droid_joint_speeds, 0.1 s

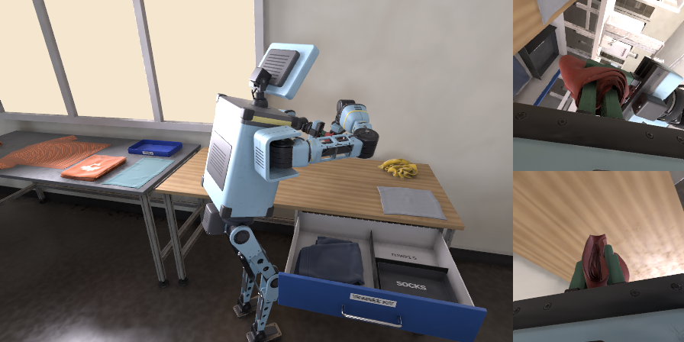R joints 106 17 -76 88 93 -91 139, 490 -1 475, 1 23 -97, -93 -36 -9, 17. L joints 96 50 -89 118 88 -9 88, 481 26 495, 35 -91 -20, 16 -16 97, 8. Torso joints 480. Base. Camera -472 -1144 1031, 36 82 -44, 91 -42 -3

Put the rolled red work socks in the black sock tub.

[-0.02, 0.08, 0.01, 0.03, 0.00, -0.01, -0.06, 0.92, 0.00, 0.00, 0.00, 0.00, 0.02, 0.00, -0.02, 0.90, 0.000, 0.000, 0.000, 0.00]
